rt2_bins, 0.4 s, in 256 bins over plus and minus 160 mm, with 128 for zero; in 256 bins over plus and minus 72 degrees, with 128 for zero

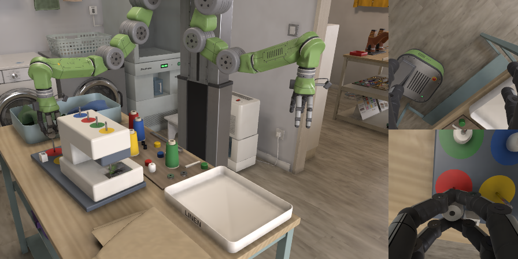R 605 -194 882, 0 0 -100, -6 100 0, 0, tips 20 -1 146, 18 5 146, -18 1 145, -18 -6 146. L 47 587 998, 0 0 -100, 84 55 0, 126, tips 18 74 147, 18 -74 147, -18 -74 147, -18 74 147. Base. Camera 1152 1040 1422, -70 -60 -39, -66 75 1

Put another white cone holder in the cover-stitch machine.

0 129 131 118 128 128 128 255 128 128 128 128 127 127 128 128 128 128 128 128 128 128 128 128 128 128 0 128 128 128 128 128 128 128 128 128 128 128 128 128 128 128
